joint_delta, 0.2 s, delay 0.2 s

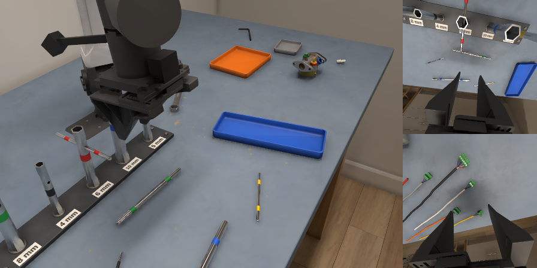R joints 1 26 74 82 90 2, 398 -294 117, -2 1 -100, 2 100 1, 75. L joints 28 4 94 77 94 30, 296 161 147, 11 1 -99, -4 100 1, 40. Camera 618 -97 428, -49 63 -60, 80 60 -3

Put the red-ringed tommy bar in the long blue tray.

L575486512499517580500
